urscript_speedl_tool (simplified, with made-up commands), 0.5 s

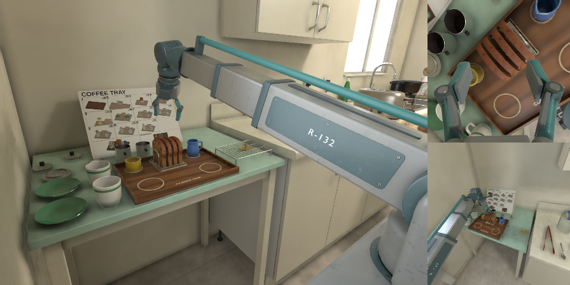R -165 188 850, -14 91 39, 98 19 -9, 68. Base. Camera 398, 0 33 95, 100 -1 0

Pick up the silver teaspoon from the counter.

speedl(in_tool([0.164, 0.208, -0.055, -0.12, -0.13, 0.92]), a=5)
rq_move(76)
set_base([0.000, 0.000, 0.000])
